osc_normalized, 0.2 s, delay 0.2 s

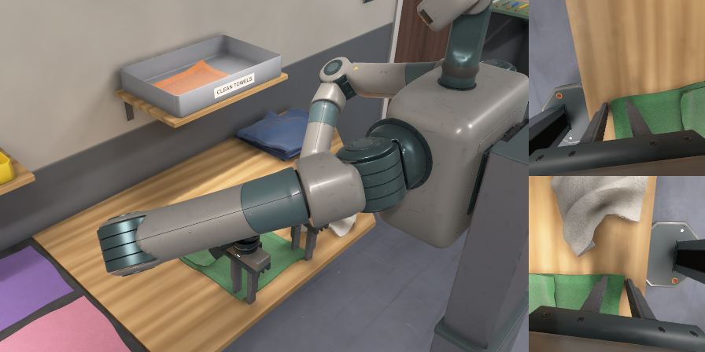R 381 21 15, 5 0 -100, -99 12 -5, 43. L 386 247 15, 5 1 -100, 100 0 5, 40. Base. Camera -296 901 1015, 57 -61 -56, -73 -68 0

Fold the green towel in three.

[0.000, 0.000, 0.000, 0.000, 0.000, 0.000, 0.33, -0.002, -0.001, -0.003, 0.000, 0.000, 0.000, 0.33, 0.000, 0.000, 0.000]
